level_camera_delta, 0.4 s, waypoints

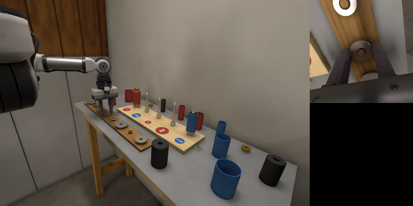R -227 298 645, 1 100 0, -78 1 -63, 35. Base. Camera 327, 2 35 94, 100 -4 0

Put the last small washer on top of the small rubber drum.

R515461493500500500493
